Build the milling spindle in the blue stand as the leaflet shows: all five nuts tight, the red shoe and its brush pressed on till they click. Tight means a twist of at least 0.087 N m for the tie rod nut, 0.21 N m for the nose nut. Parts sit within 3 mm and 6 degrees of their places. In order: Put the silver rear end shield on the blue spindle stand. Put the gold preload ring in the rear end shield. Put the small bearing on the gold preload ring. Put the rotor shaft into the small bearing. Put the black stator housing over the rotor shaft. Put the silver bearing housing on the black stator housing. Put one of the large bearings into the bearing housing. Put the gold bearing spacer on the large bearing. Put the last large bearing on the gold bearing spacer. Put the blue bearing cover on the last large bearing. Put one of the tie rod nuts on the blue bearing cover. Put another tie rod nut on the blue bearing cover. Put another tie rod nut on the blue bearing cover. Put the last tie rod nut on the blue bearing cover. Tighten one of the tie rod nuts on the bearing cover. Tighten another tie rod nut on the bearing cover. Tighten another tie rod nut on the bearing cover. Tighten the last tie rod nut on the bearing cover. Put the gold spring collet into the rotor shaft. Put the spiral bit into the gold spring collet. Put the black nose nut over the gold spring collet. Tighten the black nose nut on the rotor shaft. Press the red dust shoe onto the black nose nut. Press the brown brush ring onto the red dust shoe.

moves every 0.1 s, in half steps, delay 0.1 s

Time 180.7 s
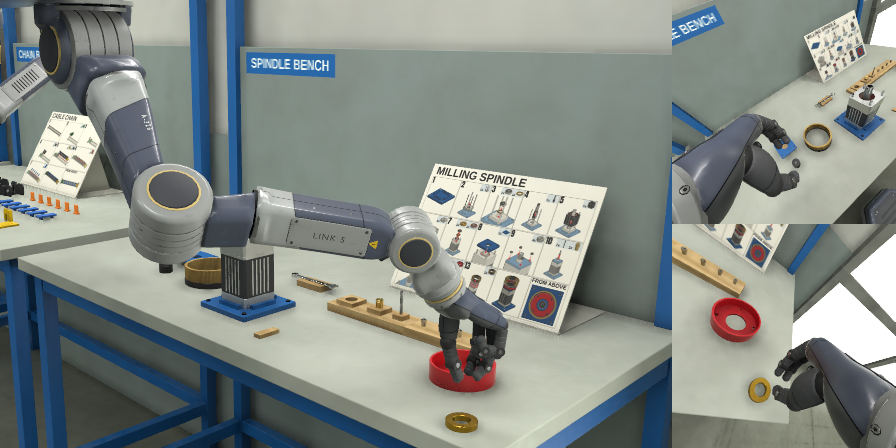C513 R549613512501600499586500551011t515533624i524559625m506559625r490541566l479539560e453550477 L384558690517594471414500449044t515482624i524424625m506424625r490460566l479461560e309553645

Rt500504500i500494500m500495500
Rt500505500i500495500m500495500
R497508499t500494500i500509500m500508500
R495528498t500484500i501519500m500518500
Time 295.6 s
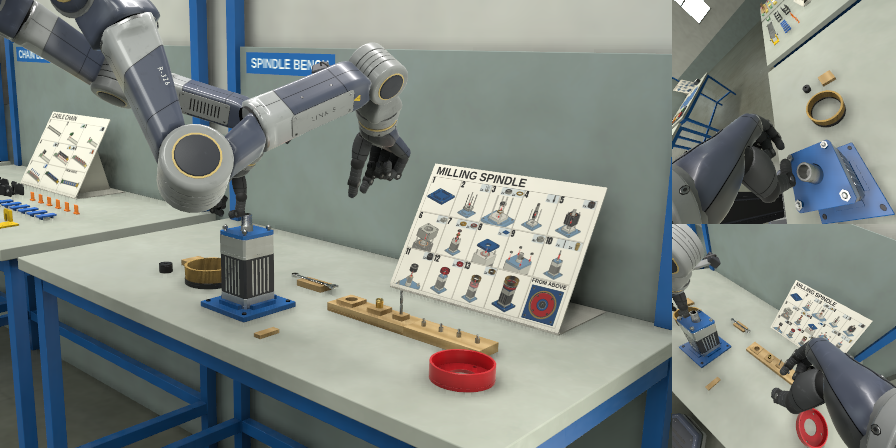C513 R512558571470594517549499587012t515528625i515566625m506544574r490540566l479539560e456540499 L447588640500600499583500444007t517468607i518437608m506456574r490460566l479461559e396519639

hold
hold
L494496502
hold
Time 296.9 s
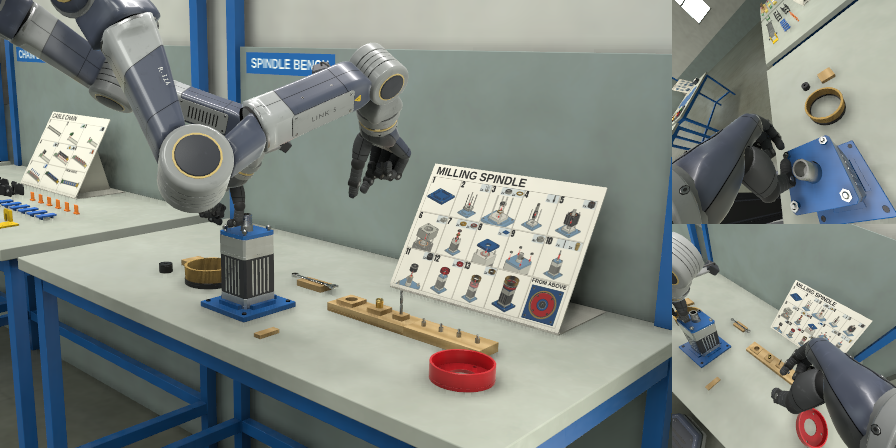C513 R512558570470594517549499587012t515528625i515566625m506544574r490540566l479539560e456540498 L446593639500600500583500444007t517468607i518437608m506456574r490460566l479461559e396521638

hold
L497498499500502500500
Lt500495500i500505500
hold
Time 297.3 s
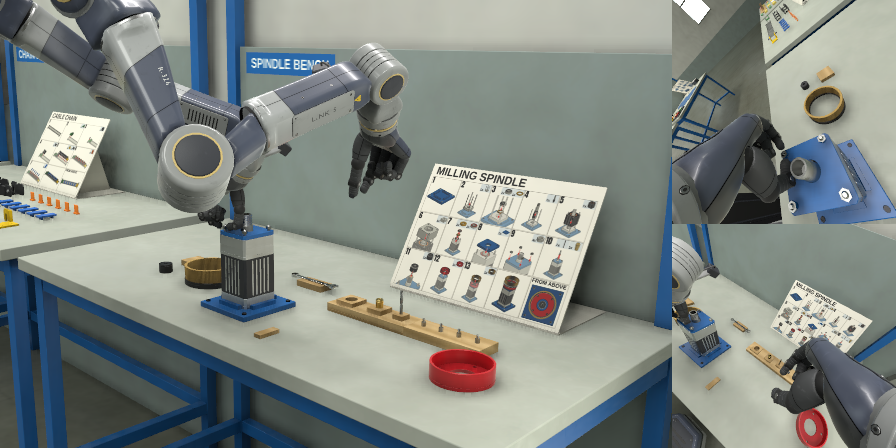C513 R512558570470594517549499587012t515528625i515566625m506544574r490540566l479539560e456540499 L446594639500600500582500443005t517468607i518438608m506456574r490460566l479461559e396521637

hold
Lt501500500i500505500
Lt501500498i501503498m500500499r500500499
Lt501496496i501506496m500500497r500500497l500499498
Lt501491494i502509494l501500497
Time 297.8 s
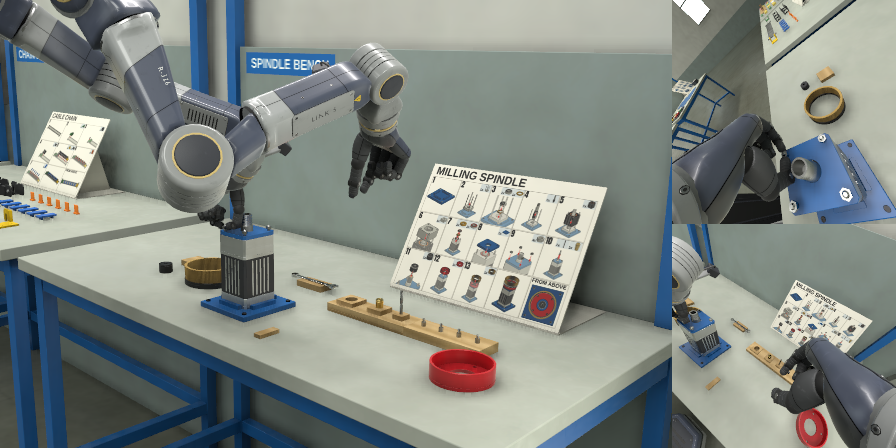C513 R512558570470594517549499587012t515528625i515566625m506544574r490540566l479539560e456540499 L446594639500600500582500443000t518465605i519442607m506456573r490460565l479461559e396521637

Lm500500497r500500497l501499497
Lt501491496i502510495m500500497r500500497l501499497
Lm500500497r500500497
Lm500500497r500500497l500500498
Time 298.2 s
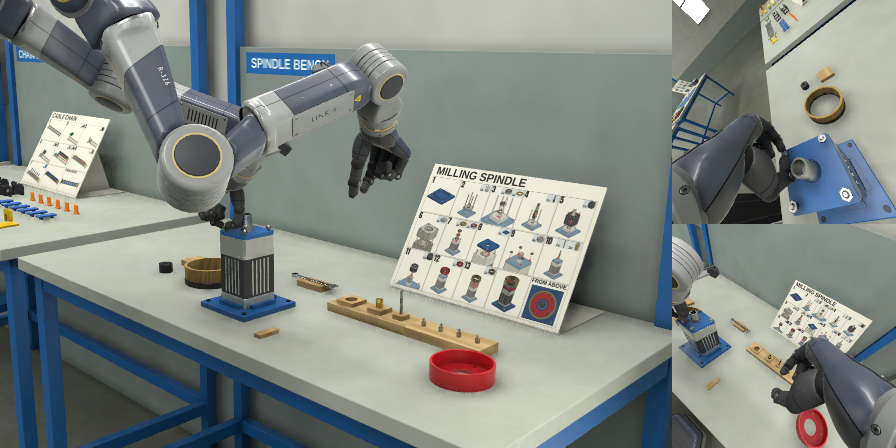C513 R512558570470594517549499587012t515528625i515566625m506544574r490540566l479539560e456540499 L446594639500600500582501443000t518464605i519443607m506456569r490460561l479460555e396521637

Lt501490495i502511494m500500497r500500497l500500498
Lm500500497l500500498
Lt501489494i502512493m500500497r500499497l500499498
Lm500500497l500499498
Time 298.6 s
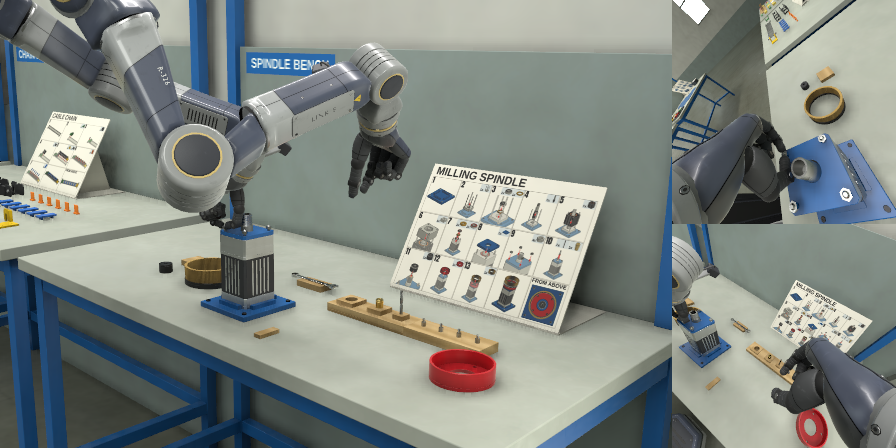C513 R512558570470594517549499587012t515528625i515566625m506544574r490540566l479539560e456540499 L446594639500600500582500443000t518464605i518443608m506456566r490460559l479460553e396521637

L498500501500512500500t501489495
L496500501500548500500m500499498r499499499l500499499e481500524
L496500501499582498500
L496500501500596500500e458494552
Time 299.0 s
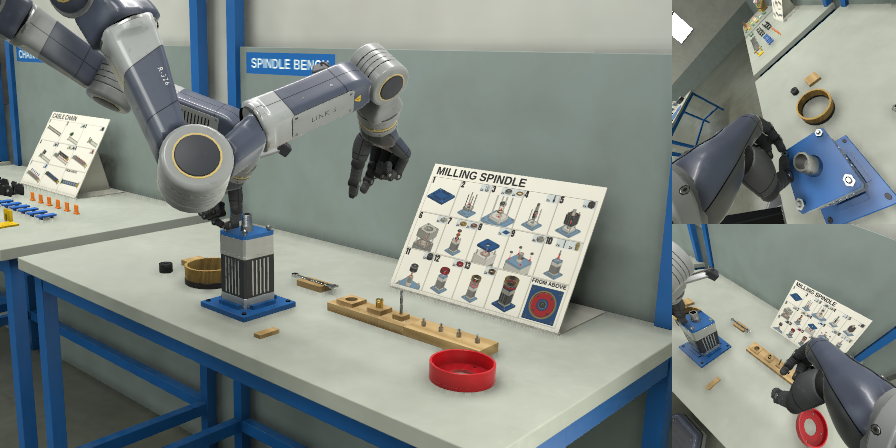C513 R512558570470594517549499587012t515528625i515566625m506544574r490540566l479539560e457540499 L446594640500600500560500420000t517464606i518442608m506455563r490459557l478458551e392521642

L496500501500598500500r500498499
L498500501500598500500e455478555
L498500501500598500500
L498500501500598500500e451462557
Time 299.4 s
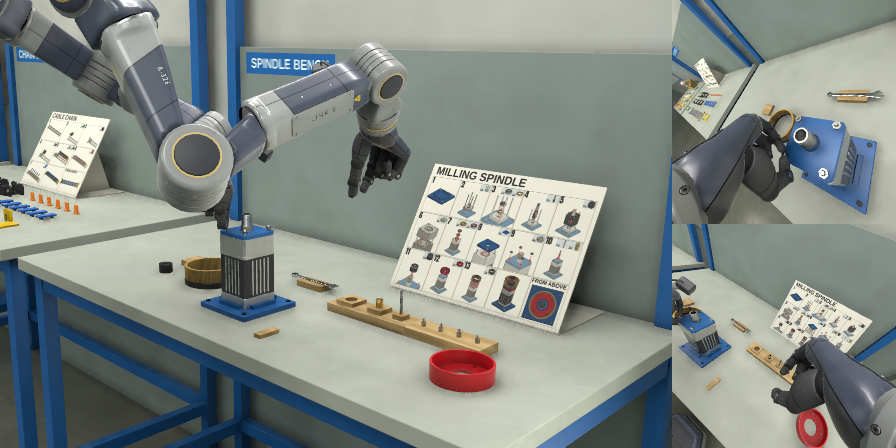C513 R512558571470594517549499587012t515528625i515566625m506544574r490540566l479539560e457540499 L445594640500600500499500400000t517463606i518442608m506455563r490457556l478458551e384519651

L498500501501596502500
L500500500501596502500e453444552
L497500499500586500500t502493497i502509496
L497500499499552498500t500498499i500502499
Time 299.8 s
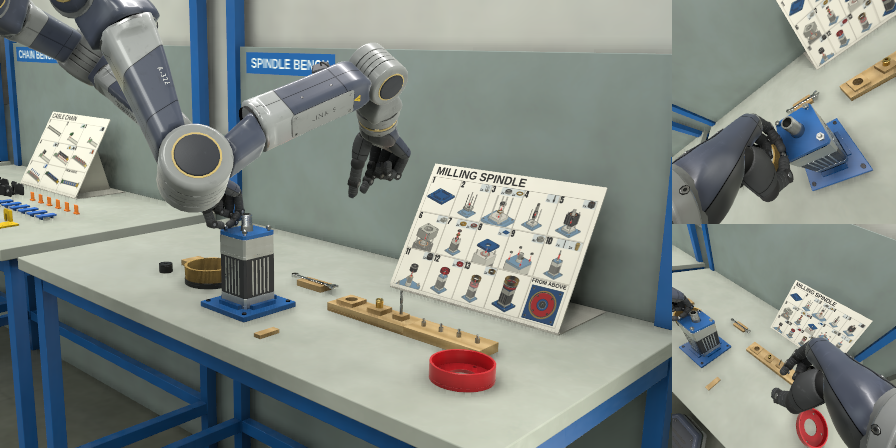C513 R512558571470594517549499587012t515528625i515566625m506544574r490540566l479539560e457540499 L446594641500600501432500426000t517464606i518442608m506455563r490457556l478458551e373509663

L497500497499520498500t500501500i500499500
L499500496500500500500t499503501i499497500
L497500497500486500500t500505501i500497499e512504493
L497500499500464500500
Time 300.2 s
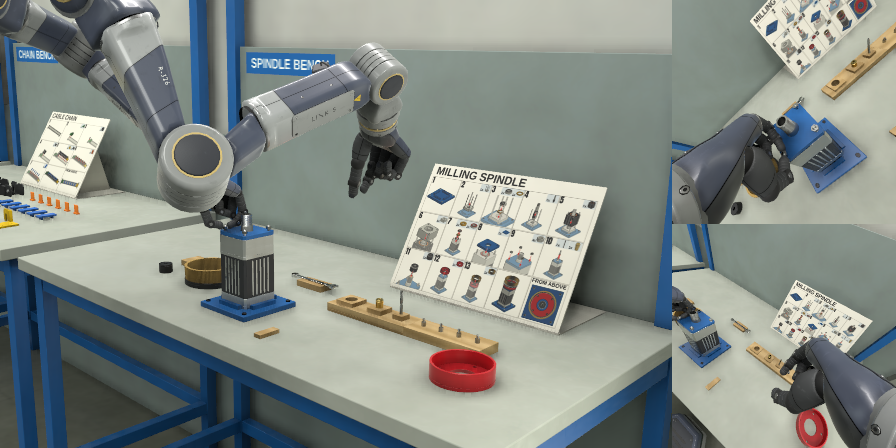C513 R512558571470594517549499587012t515528625i515566625m506544574r490540566l479539560e456540498 L446594640500600501423500436002t517465606i518440608m506455563r490457556l478458551e370505666

L497500499500442500500t500502500i500498500e528538472
L497500499499418498500m500500502r500501501l500501501e542548459
L497498499500402500500m500501505r500501502l500500503
L497498499500396500500t501501500m500500506r500502506l500501504e558546438
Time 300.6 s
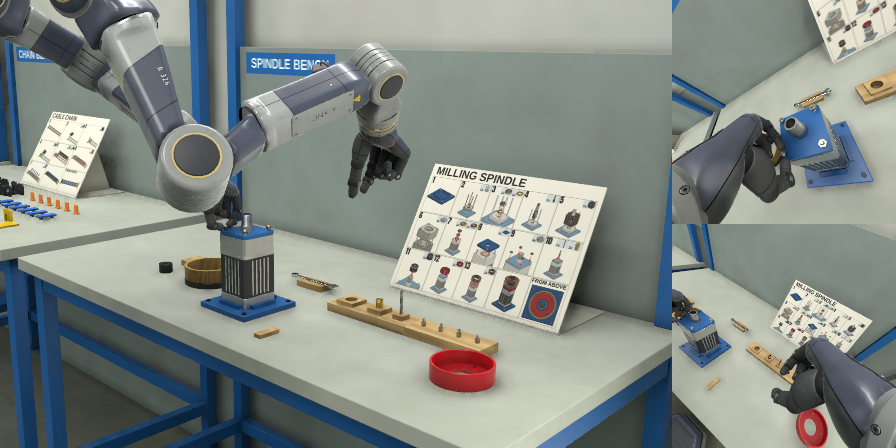C513 R512558570471594517549499587012t515528625i515566625m506544574r490540566l479539560e456540498 L446594640501600500463500407006t517468606i518438608m506455564r490457556l478459551e376512661

L497500497500396500500t501495500i500505500m500501510r500502509l501502508
L499500496500396500500e558526433
L497500497501396502500t500496500i500505500
L497498499500396500500i500500499
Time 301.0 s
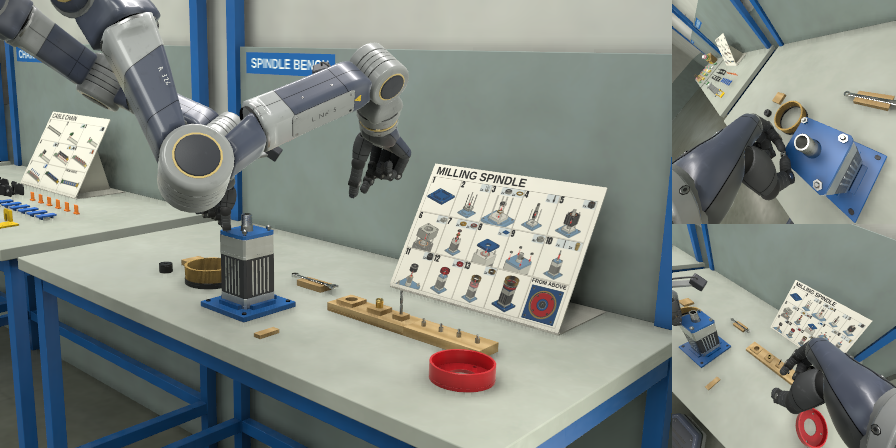C513 R512558570470594517549499587012t515528625i515566625m506544574r490540566l479539560e456540498 L446594640500600500540500408000t518464606i518441608m506457574r490460565l479461559e387521647

L497498497500408500500t500501499i500503498
L497498499500444500500t501496497i502508496m500500497r500500498l500500498e530492472
L498498501500480500500t502491494i503512494r500500497
L498498501500500500500i502511494m500500497l501500497
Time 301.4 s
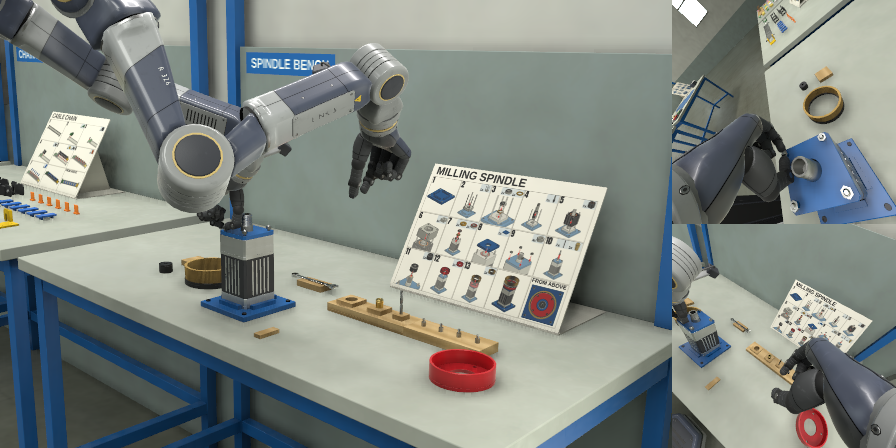C513 R512558570470594517549499587012t515528625i515566625m506544574r490540566l479539560e456540499 L446594639500600500582500443000t517464605i519443608m506457573r490460565l479461559e396522637

L498500501502514499500t501489494i501512493m500500497r500500497l501499497
L498498501502536499500m500500497r500500497
L496498501500558500500t501490495m500500497l500500498
L497498503500582500500m500500497r500500497l500500498e464496546
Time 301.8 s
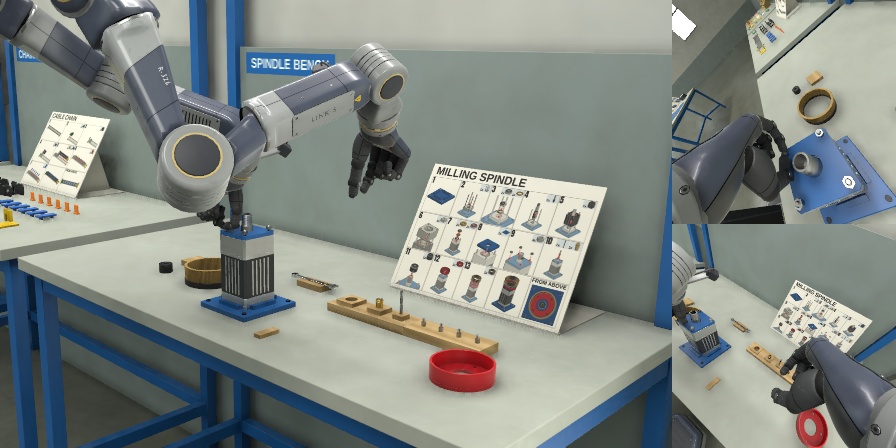C513 R512558570470594517549499587012t515528625i515566625m506544574r490540566l479539560e456540499 L446594639500600501566501425000t518463605i521444608m506457569r490460561l479460555e393522640

L497498503500598500500
L497498503500604500500i500512493m500500497r500499497l500499498e450480561
L499498503500604500500
L498498501500604500500t502490495m500500497r500499498l500499498e447462563
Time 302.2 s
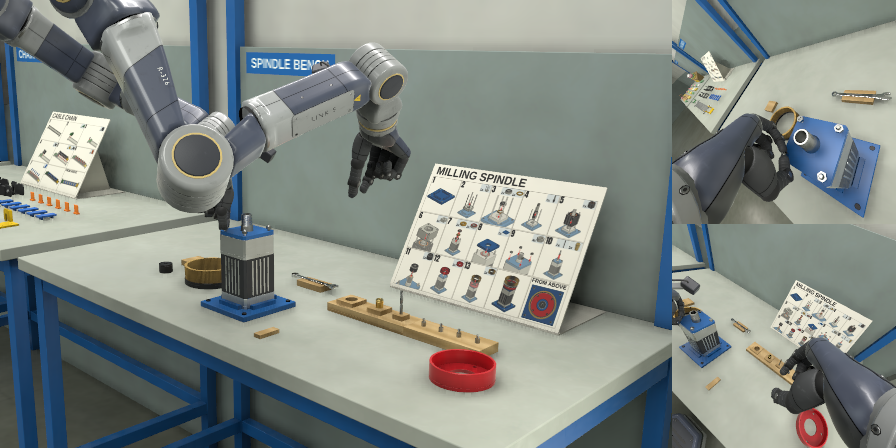C513 R512558571470594517549499587012t515528625i515566625m506544574r490540566l479539560e457540498 L446594640500600500495500400000t517463605i518444608m506457565r490459558l479459553e382518653

L498498501500604500500
L498498501500604500500e446442556
L497498499500590500500t502493497i502508496m500499500
L497498499500554500500t500498499i500502499m500500501
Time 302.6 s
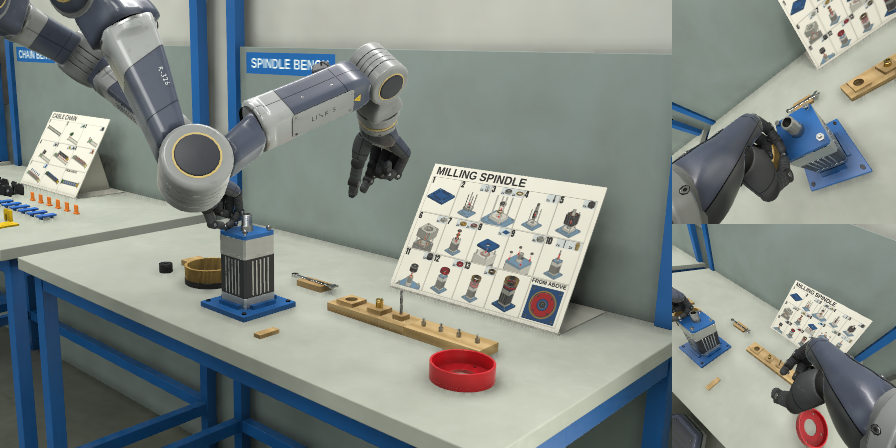C513 R512558571470594517549499587012t515528625i515566625m506544574r490540566l479539560e456540498 L446594641500600500428500431000t518463605i518444608m506457564r490459557l478459552e371507665

L497498497500522500500t500501500i500499500l500500501
L497500497500502500500t499503500i499498499
L497500497499486498500t500505501i500497499e509506495
L497500497499464498500t500504500i500497499
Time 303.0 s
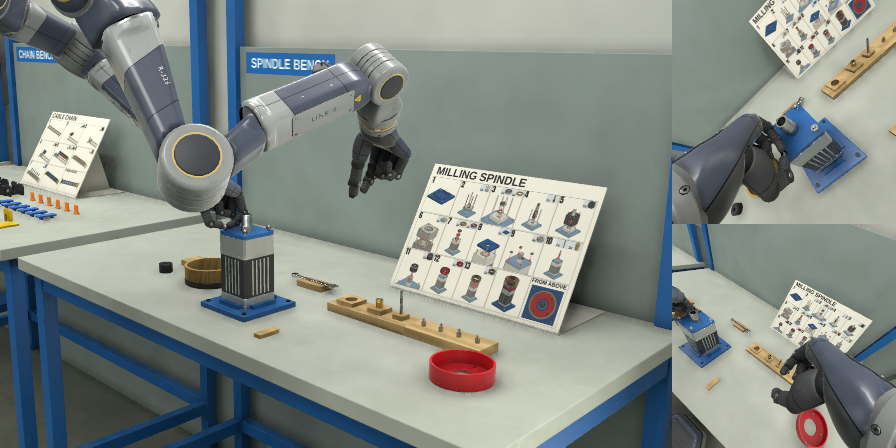C513 R512558570470594517549499587012t515528625i515566625m506544574r490540566l479539560e456540498 L446594640500600501423500437001t517465605i518441608m506457565r490459557l478459552e369506666

L497500499500440500500t500502500e530538472
L498500501500416500500
L499498498500400500500i500498500m500500502r500501502l500501501e556552443
L497500497500394500500m500500505r500501504
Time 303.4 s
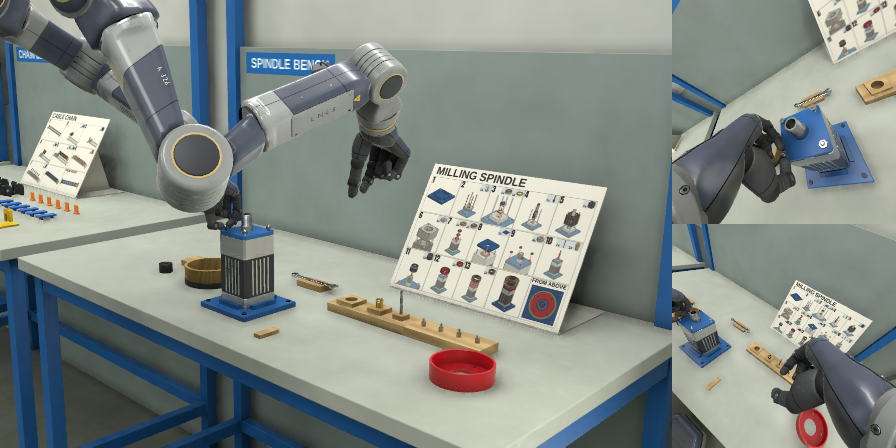C513 R512558571471594517549499587012t515528625i515566625m506544574r490540566l479539560e457540498 L446594640500600500473500404005t517467605i518438608m506457565r490459557l478459553e378516657

L497500497500392500500t500496501i500505500m500500509r500501509l501502507e562536432
L497500497500392500500i500505500
L497498497500394500500e560512437
L497500497500394500500t500498500i500502500
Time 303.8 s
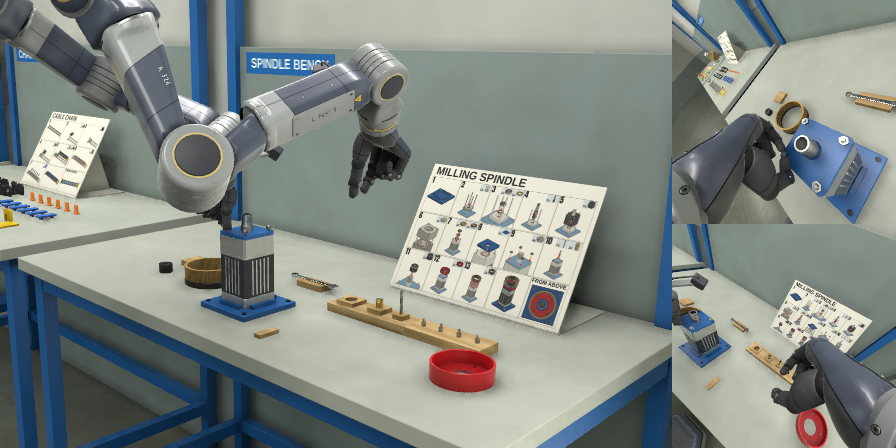C513 R512558570470594517549499587012t515528625i515566625m506544574r490540566l479539560e456540498 L446594640500600500551500414000t517464606i518441608m507457573r490460566l479461559e390522643

L499498498500408500500t501500499i501503499
L497500499500448500500t501495496i501507496m500500498r500500497l500500498
L496500500500484500500t502491494i502511493m500500497
Li502510494m500500497l501500497
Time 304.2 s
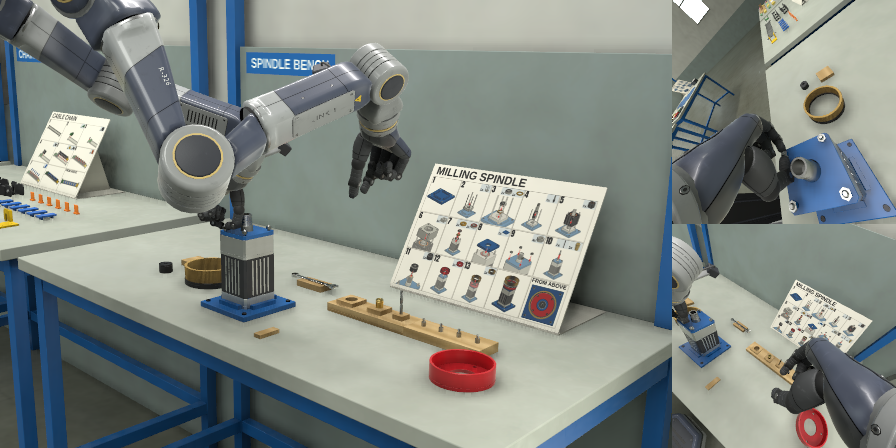C513 R512558570470594517549499587012t515528625i515566625m506544574r490540566l479539560e456540498 L446594639500600500583500444000t518464605i518443607m507457572r490460564l479461558e396522636

Lt501494498i502508497m500500497r500500497l501499497
L498498501500514500500t500497499i501505498m500500497
L497498503500550500500m500500497r500500497l500500498e483498523
L497500503500582500500t500496498i500506497m500500497r500500497l500500498
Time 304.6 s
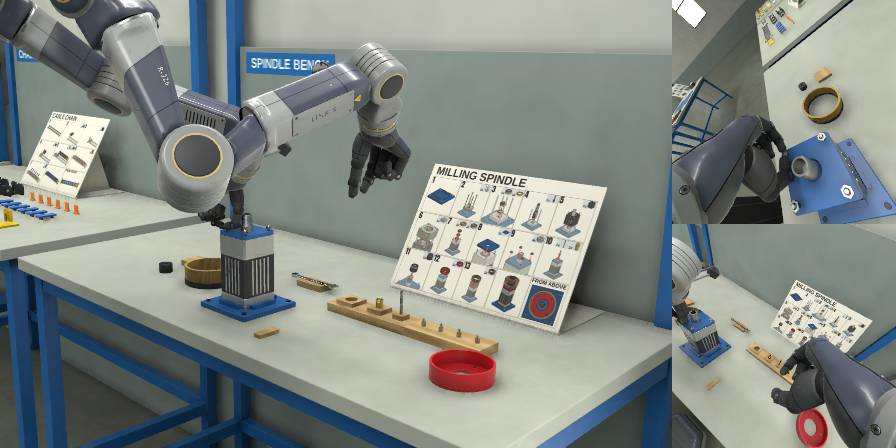C513 R512558570470594517549499587012t515528625i515566625m506544574r490540566l479539560e456540499 L446594639500600500573500431000t517464606i519443608m507457568r491460561l479460555e394522639

L496500501500596500500t501494497i501507496m500500497l500500498e457496550
L496500501500598500500t502493496i502508495m500500497r500499497l500499498
L498500501500598500500t502491496i502509495m500500497l500499498e451482557
L498500501500596500500t502490495i502510494m500499498r499499498e452470559
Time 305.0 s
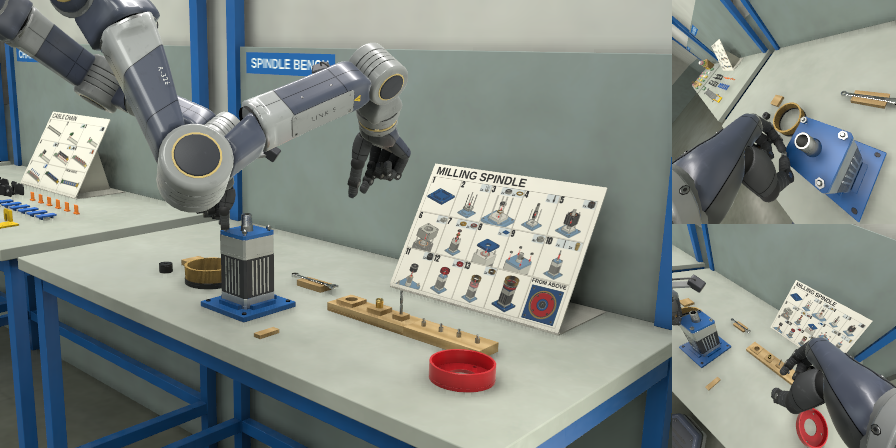C513 R512558571470594517549499587012t515528625i515566625m506544574r490540566l479539560e456540499 L445594640500600500508500400000t517464605i519443608m507457565r491459558l479460552e383520651

L498500501500596500500i502511494r499499499l500499499
L500500500500596500500t502490495m500499499l500499499e448456556
L500500500500596500500t502489494i501512493m500499499r500499499
L500498500500586500500t501493497i497509495e459446543
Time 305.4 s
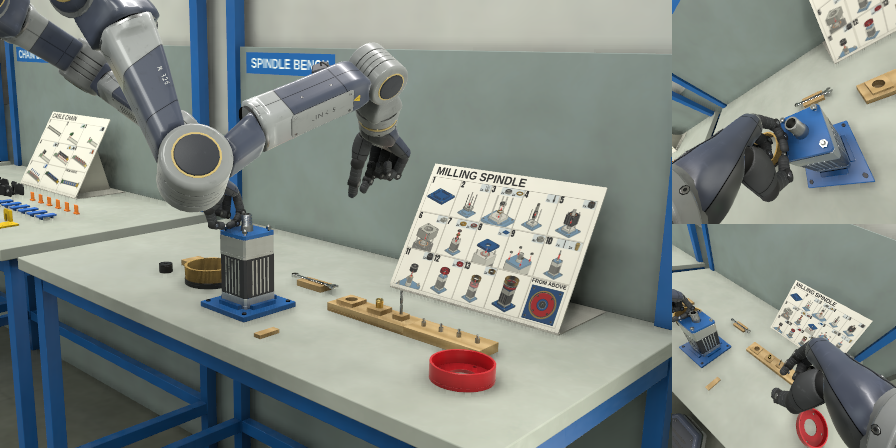C513 R512558571470594517549499587012t515528625i515566625m506544574r490540566l479539560e456540499 L446594640500600501439500421000t516463605i523444608m507455563r490458557l478458551e372511663

L497498499500552500500t501499500i498502499m500500501
L497500499499520498500t501502501i502499500m500501501r500501501l500501501
L497500499499500498500t501503500i502497499
L495500498500486500500t501505502i501496500
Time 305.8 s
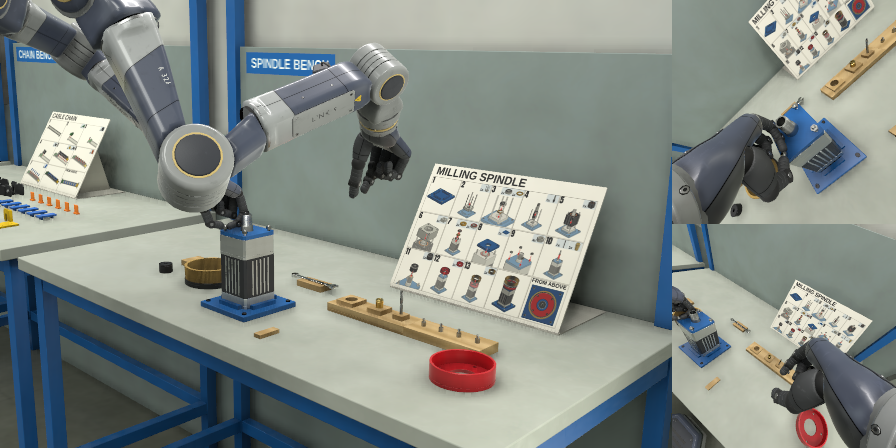C513 R512558570470594517549499587012t515528625i515566625m506544574r490540566l479539560e456540498 L446594641500600501421500438000t517464605i521442608m507456564r490459557l478459552e369506666

L497498499500464500500t500504501i501497500e518522485
L498498501499440498500t500501500
L499500498499418498500t500500499i499498500m500500502r500500502l501500502e543548456
L499500496500402500500m500500506r500500504l501502503
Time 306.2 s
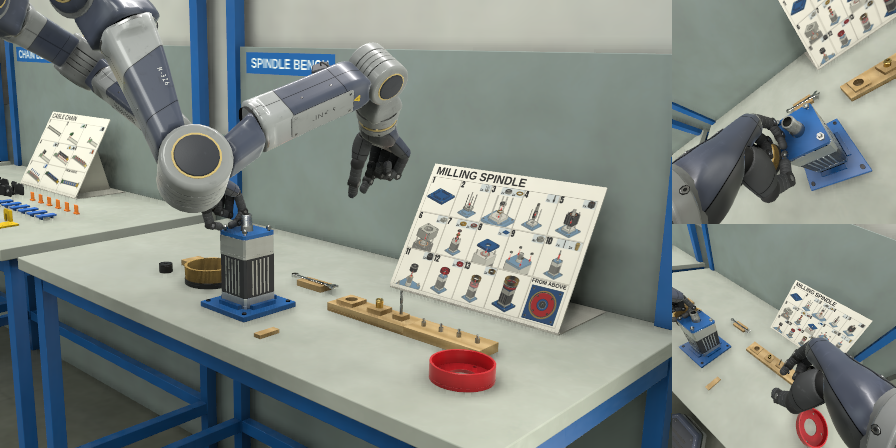C513 R512558571471594517549499587012t515528625i515566625m506544574r490540566l479539560e457540498 L446594640501600500454500411005t517467606i522438608m507456564r490459558l478459552e374514660

L497500497501396502500t500501500i497499500m500501507r500501504l501501505e562544436
L495500498501394502500t500496501i497505500m500500508r500500507l500501506
L497498497500394500500e559522435
L497500497500396500500i499505500
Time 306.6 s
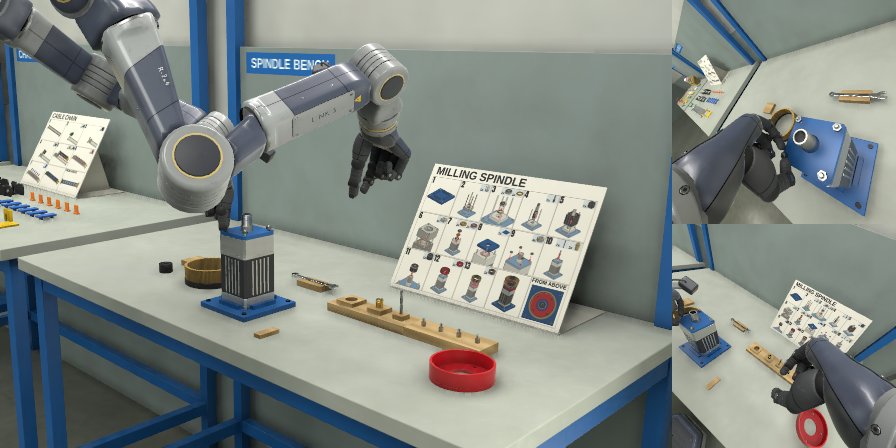C513 R512558570470594517549499587012t515528625i515566625m506544574r490540566l479539560e457540498 L446594640500600500531500405001t517465606i518441608m507456573r490460565l479461559e387522647

L499498498500398500500i500503500
L497500497500408500500t501499498i501504498
L497500497500444500500t502495496i502508495m500500497r500500497l501500498
L497500499500480500500t502490493i502512492e515492490
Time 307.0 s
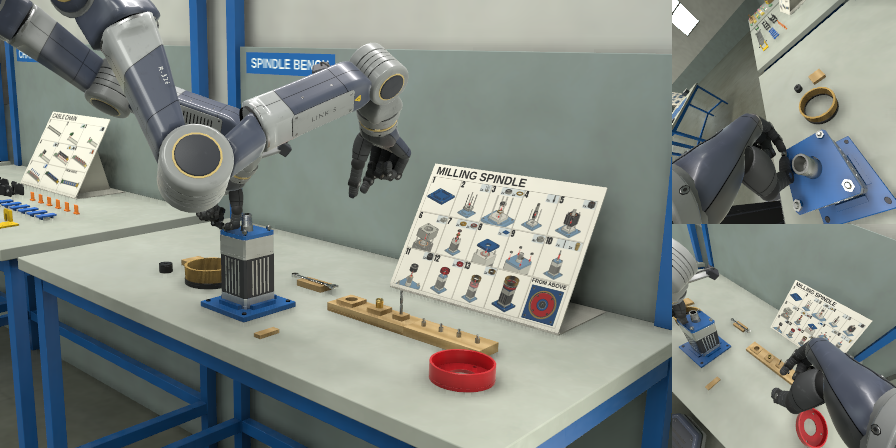C513 R512558570470594517549499587012t515528625i515566625m506544574r490540566l479539560e456540499 L446594639500600500581500442000t517464606i519443608m507456573r490459566l479461559e395523636

L498498501500500500500t502491495i502510494m500500497r500500497l501500497
L499498503500514500500t501493497i502508497m500500497r500500497l501500497
L497498503502536499500t500495498i501506498m500500497r500500497
L497498503501558497500m500500497r500500497l500500498
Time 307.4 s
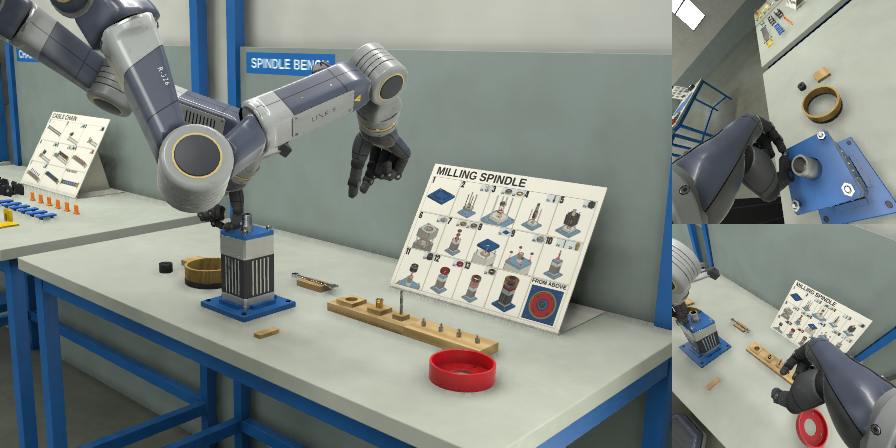C513 R512558570470594517549499587012t515528625i515566625m506544574r490540566l479539560e456540499 L445594639500600501574501433000t517464606i519444608m507456569r490460561l479461556e394523638

L498498505499582498500t501495497m500500497r500500497l500500498e464498546
L497500503500598500500m500500497l500500498
L499500503501604502500t502494497i502507496m500500497r500499497l500499498e452482559
L499500503501604502500t502492496i502508495m500500497l500499498
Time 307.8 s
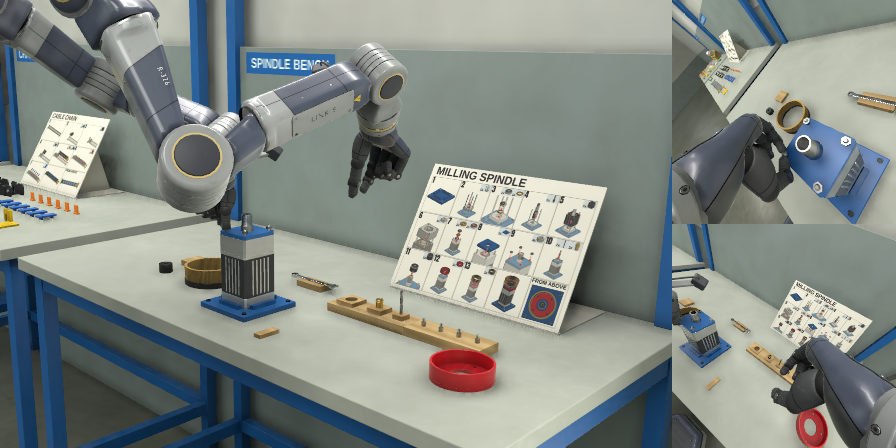C513 R512558571470594517549499587012t515528625i515566625m506544574r490540566l479539560e457540499 L445594640500600500515500401000t517464605i519444608m507456565r491460558l479461553e384521649

L501500502500604500500t502491496i502510494m500499498e445464563
L500498500500604500500t502490495i501511493m500499498r499499499l500499499
L500498500500604500500t503489495e445442559
L499498498500592500500t502493497i502508496
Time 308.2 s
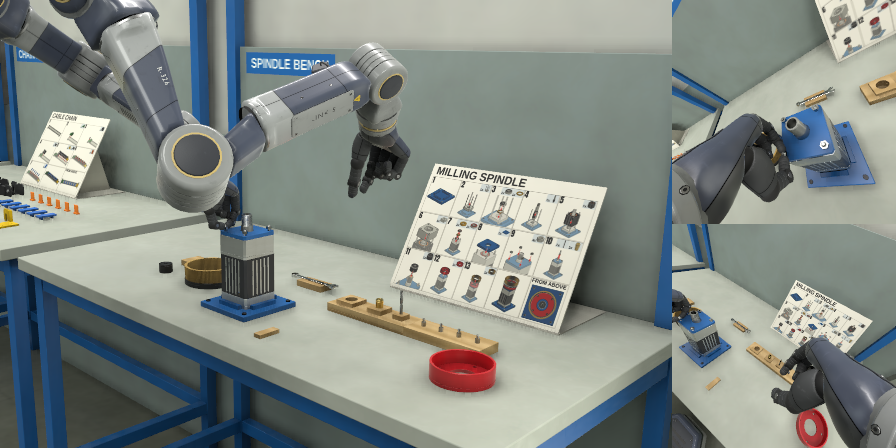C513 R512558571470594517549499587012t515528625i515566625m506544574r490540566l479539560e457540499 L446594641500600501440500420000t517463605i518444608m507455563r490458557l478459552e372512663

L499498498500558500500t500498499i501502499m500500501r501500500
L499498496499522498500t499501500i500499500l500501500
L498500494499500498500t500503501i500498500
L497500497500486500500t500504500i500497499e511506494
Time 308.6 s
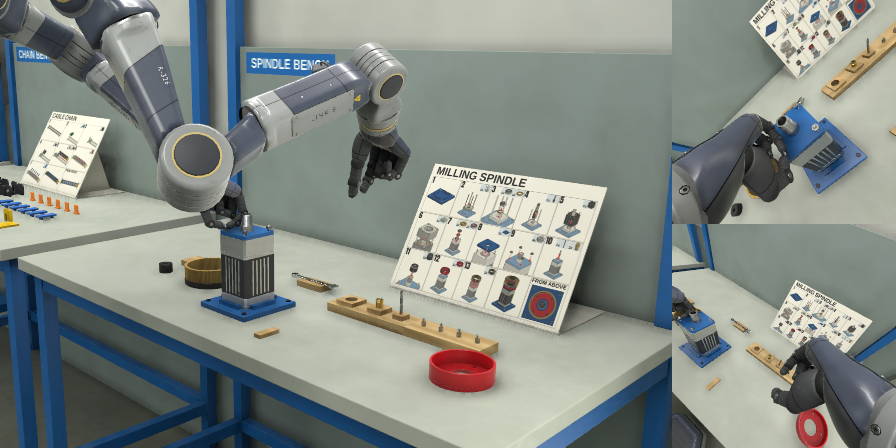C513 R512558571470594517549499587012t515528625i515566625m506544574r490540566l479539560e456540498 L446594641500600501422501437001t517464606i519441609m507455563r491458557l478460552e368508666

L497500497500466500500t500505501i500497499
L497500499500442500500t500502499e530536472
L497498499500416500500
L497498499500400500500t500499500i500499500m500501503r499501502l501500502e557550442
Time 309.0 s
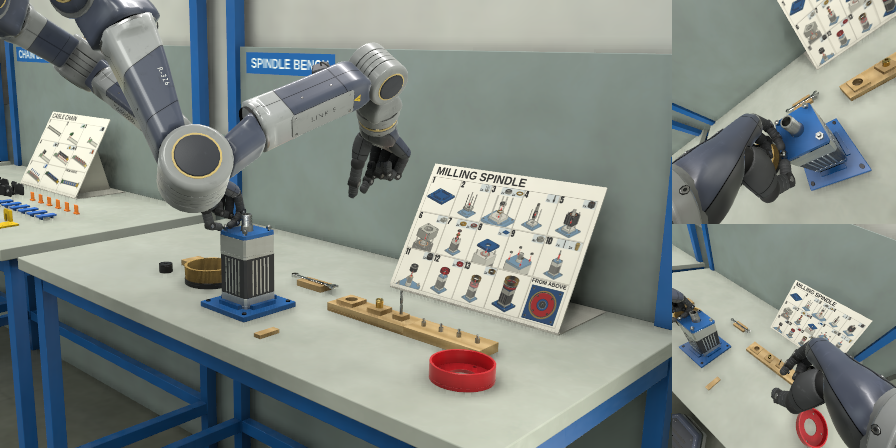C513 R512558570471594517549499587012t515528625i515566625m506544574r490540566l479539560e457540498 L446594640500600500454500411006t517468605i519439608m507455564r491458557l478460552e374515660

L497500497500394500500t500500501i499499500m500501506r499501504l501501505
L497500499500392500500t501496501i500505500m499501510r499501509l501501508e562534432
L497500497500392500500i500505500
L497498497500394500500e562510436
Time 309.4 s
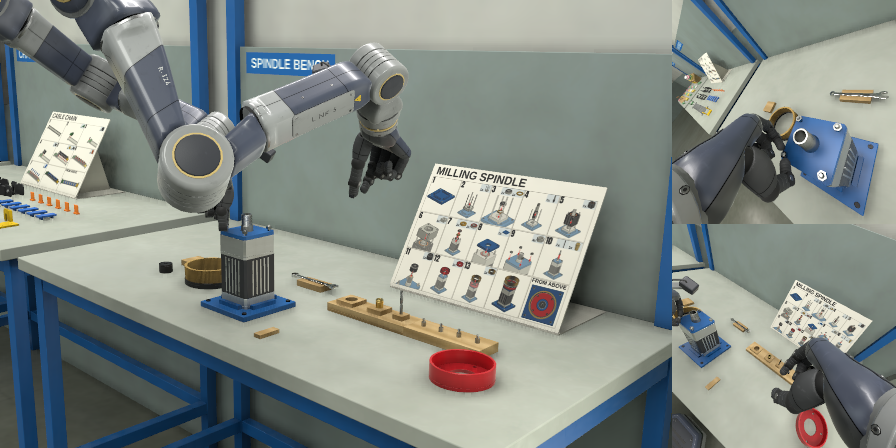C513 R512558570471594517549499587012t515528625i515566625m506544574r490540566l479539560e457540498 L446594640501600500523500403003t517466606i518440608m506457571r490460563l479461558e383522650

L495500498500394500500t500498500i500502500l500500501
L497498499500408500500t500502500
L497500499501448502500t501497497i501506497m500500499r500500498l500500498
L497500499500484500500t502492494i502510494m500500497r500500497
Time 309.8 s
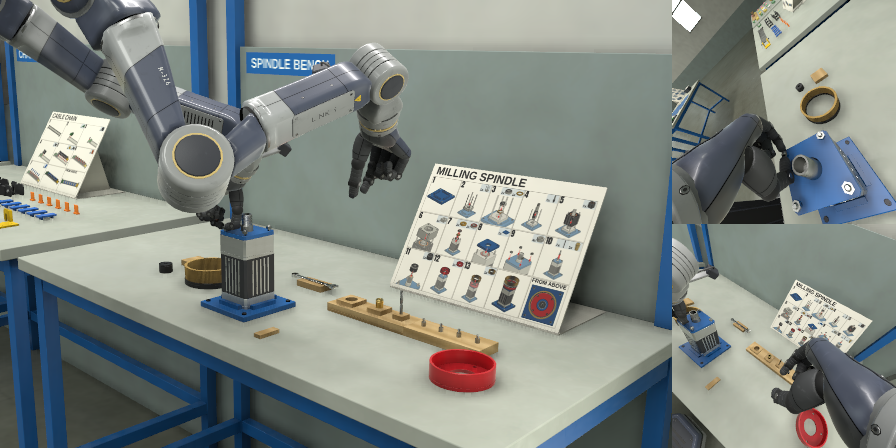C513 R512558570470594517549499587012t515528625i515566625m506544574r490540566l479539560e456540498 L446594639499600500582501443001t517465606i518442608m506457574r490460566l479461560e395523636

Lt501490494i502511493l501500497
Lt501492496i502509495m500500497r500500497l501499497
Lt500496498i501505497m500500497r500500497
Lt500498499i501503498m500500497l501500498
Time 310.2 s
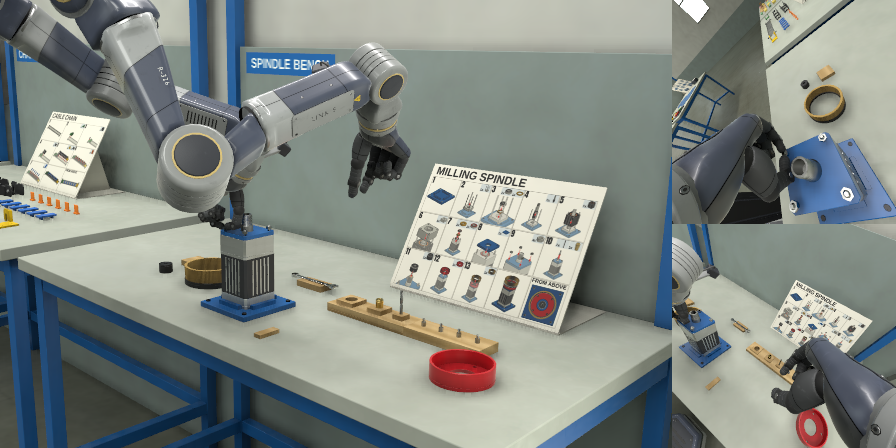C513 R512558570470594517549499587012t515528625i515566625m506544574r490540566l479539560e456540499 L446594639500600500583500444000t518464605i519443607m506457570r490460562l479461556e395523636

L500498504i500504498m500500497r500500497l500500498
Lm500500497l500500498
L499498503t501496498i501505497m500500497r500499497l500500498
Lt501494497i501507496m500500497l500499498
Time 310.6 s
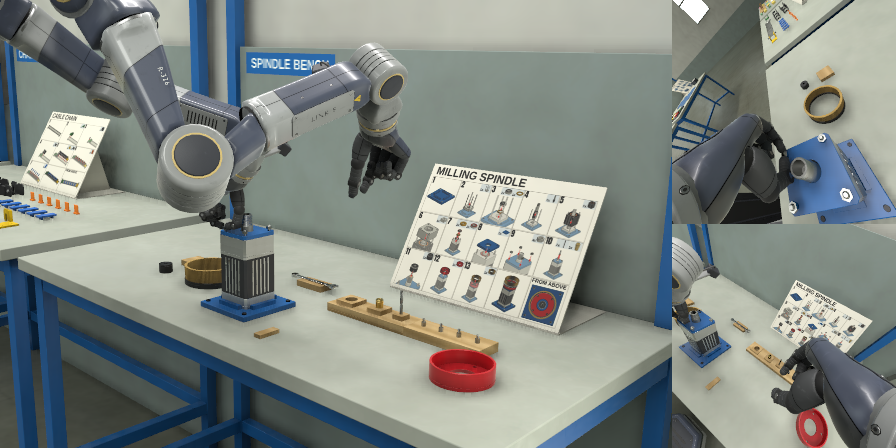C513 R512558570470594517549499587012t515528625i515566625m506544574r490540566l479539560e456540499 L446594639500600500583500444000t517464605i519443607m506456566r490460559l479460554e395523636

Lt502493497i502508496r500499498
Lt502491496i502509495m500499498r500499498
L499498503500528500500t502490495i502510494l500499499
L498498505502570499500m500499499r500499499e473500536
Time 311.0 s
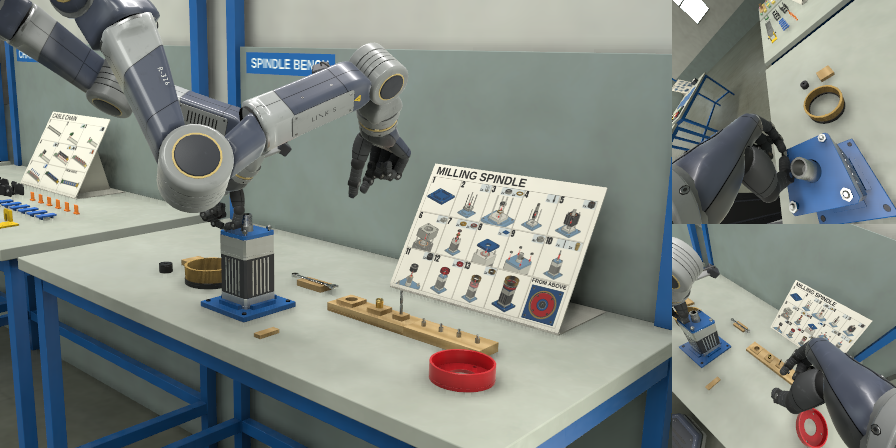C513 R512558570470594517549499587012t515528625i515566625m506544574r490540566l479539560e457540499 L446594639500600500581500441000t517464605i519443608m506456563r490459557l479459552e395523636

L498500505502592499500t502489495i502512493r499498499l500499499
L498500505500598500500
L498498505500598500500e449486558
L499498503500598500500
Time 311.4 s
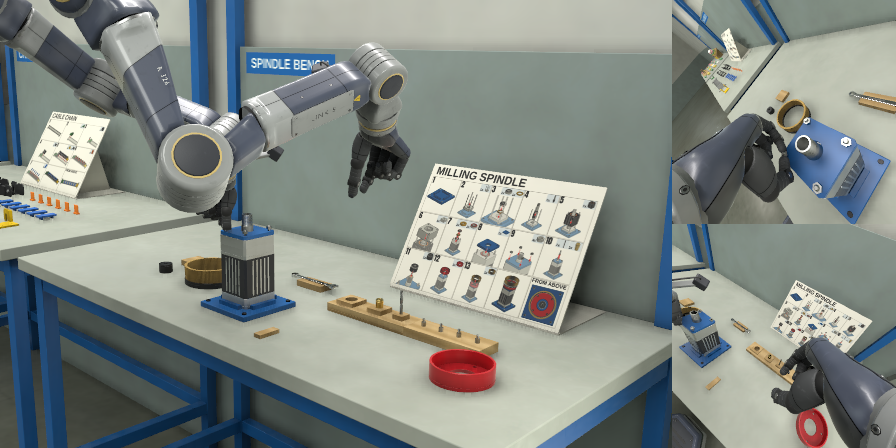C513 R512558570470594517549499587012t515528625i515566625m506544574r490540566l479539560e457540499 L445594640500600500527500404000t517464605i520444608m506455563r490457556l478458551e387523645

L501500502501600502500e448468560
L501500502500600500500
L501498502500598500500e447450558
L500498500500596500500t503490495
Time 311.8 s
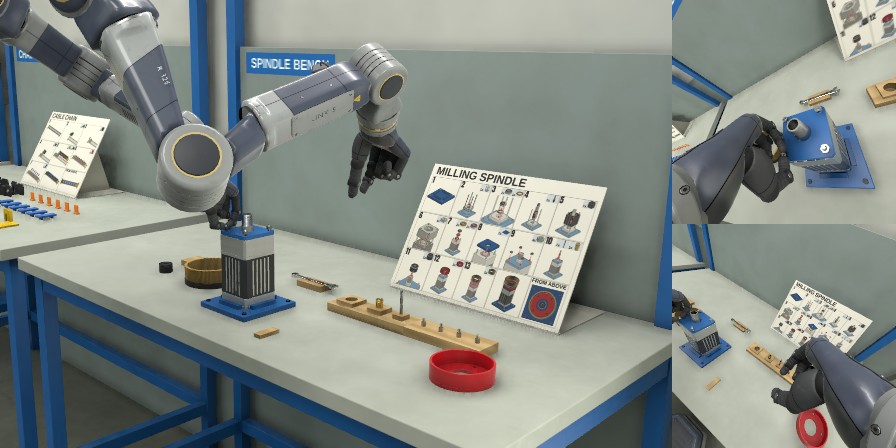C513 R512558571470594517549499587012t515528625i515566625m506544574r490540566l479539560e457540499 L446594641500600500455500411000t517464605i520444608m506455563r489457556l478458551e375517658

L497500499500572500500t501495498i500505497e467452536
L497498499500536500500t500501500i500499500
Lt499502500i500498500
L497498497500496500500t500504500i500497500
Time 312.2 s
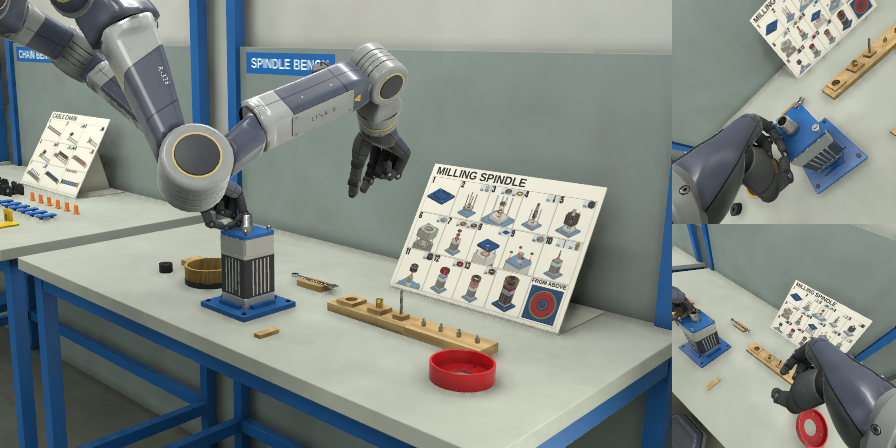C513 R512558571470594517549500587012t515528625i515566625m506544574r490540566l479539560e457540498 L446594641500600500422500438001t516465605i520442608m506455563r489457556l478458551e368507666

L497500497500476500500t500504500i500496500
L497500497500454500500t500502500
L496498500500428500500i500497500m500500502r500501501l500501501e537544463
L497498499500408500500t501500501i499498500m500501505r500502504l500502504
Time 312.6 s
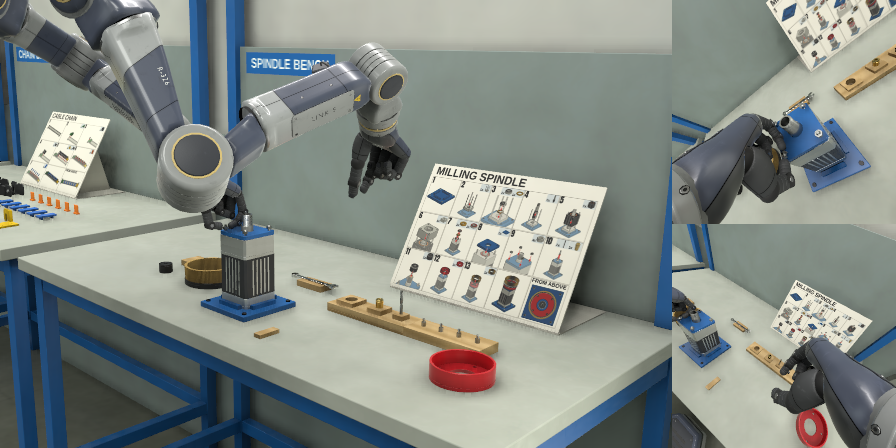C513 R512558570471594517549499587012t515528625i515566625m506544574r490540566l479539560e456540498 L446594641500600500446500416006t516468605i520438608m506455563r489457556l478458551e372514662

L497500497502398499500m500502507r500501503l500501503e560548439
L496502495502394499500t501499501i498502500m500501509r500502509l501502507
L497500497500394500500t500495500i499505499m500500507l501501506e563526434
L497500497500396500500i500505500
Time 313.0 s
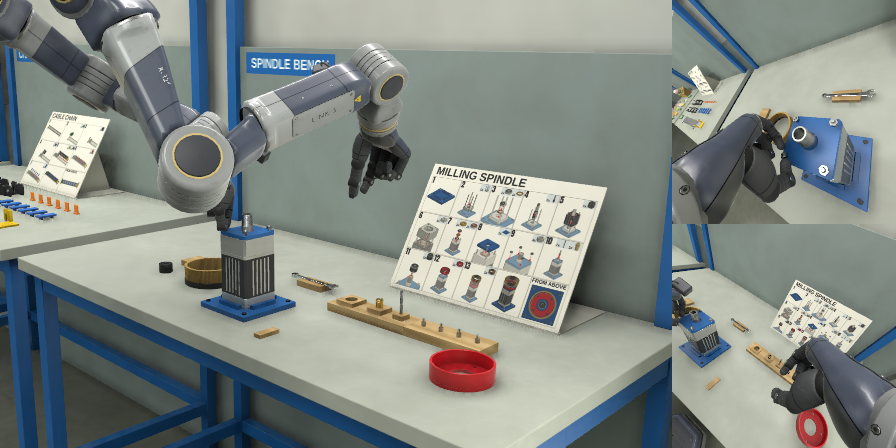C513 R512558570470594517549499587012t515528625i515566625m506544574r490540566l479539560e457540498 L446594640500600500521500402004t517467606i518439608m506457573r490460564l478461558e384523648

L497498499500396500500i501505500
L497498499500398500500t501503500i501505500e556496443
L497498499500426500500t501501499i500503498
L497500499500464500500t502495496i501506495m500500497r500500497l501500498
